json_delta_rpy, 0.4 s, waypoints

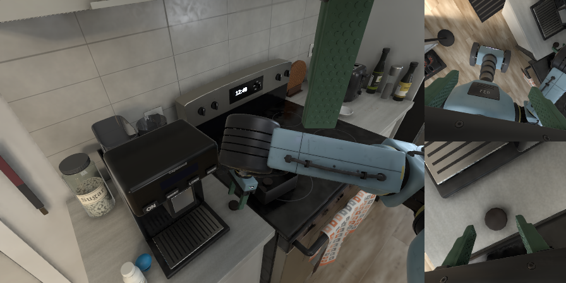R 372 -435 34, 22 13 -97, 50 -87 0, 63. L 292 -6 602, 0 0 -100, 0 -100 0, 110. Camera 342 71 679, 15 -78 -60, -99 -12 -8

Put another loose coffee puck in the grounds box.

{"right": {"position": {"x": 5.8, "y": 2.5, "z": -22.1}, "rotation": {"roll": 0.0, "pitch": -0.1, "yaw": 0.0}}, "left": {"position": {"x": 0.2, "y": -0.1, "z": 0.0}}}
